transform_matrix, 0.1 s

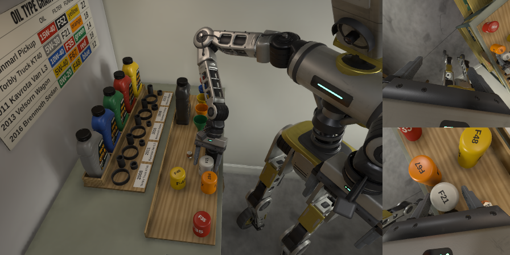R 347 -198 54, 40 30 -87, 60 -80 -1, 72. L 333 216 354, 0 0 -100, 0 -100 0, 110. Base. Camera 690 278 812, -36 -62 -69, -86 50 0
right matrix: 0.698 0.596 0.396 0.347 0.513 -0.803 0.305 -0.198 0.500 -0.010 -0.866 0.054; gripper: 0.072
left matrix: 1.000 0.000 0.000 0.333 0.000 -1.000 0.000 0.216 0.000 0.000 -1.000 0.354; gripper: 0.110
base: 0.000 0.000 0.000

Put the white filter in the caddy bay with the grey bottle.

right matrix: 0.699 0.596 0.396 0.347 0.512 -0.803 0.305 -0.198 0.499 -0.010 -0.866 0.053; gripper: 0.032
